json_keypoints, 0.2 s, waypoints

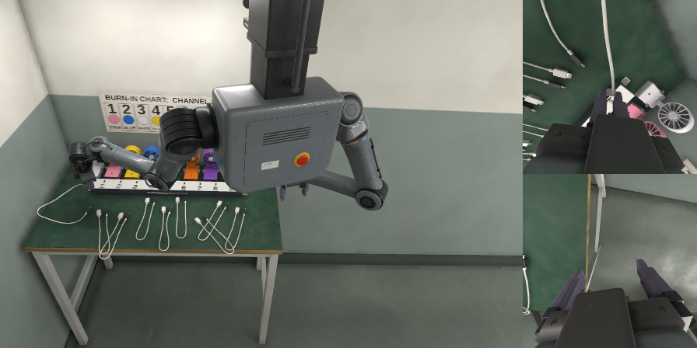R 219 -235 76, 0 0 -100, 0 -100 0, 94. L 507 568 98, 30 4 -95, 93 23 30, 15. Base. Camera -795 378 1133, 71 -32 -63, -36 -93 7
{"right": {"points": [219.0, -234.8, 195.9, 219.0, -177.9, 75.9, 219.0, -291.9, 75.9]}, "left": {"points": [471.2, 564.0, 212.0, 523.2, 572.3, 102.8, 490.9, 564.5, 92.4]}, "base": [0.0, 0.0, 0.000]}

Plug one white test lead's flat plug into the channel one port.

{"right": {"points": [218.6, -234.6, 196.7, 218.7, -177.5, 76.8, 218.7, -291.5, 76.7]}, "left": {"points": [475.4, 559.9, 213.2, 519.4, 568.8, 101.5, 500.6, 564.8, 95.5]}, "base": [-0.1, 0.0, 0.000]}
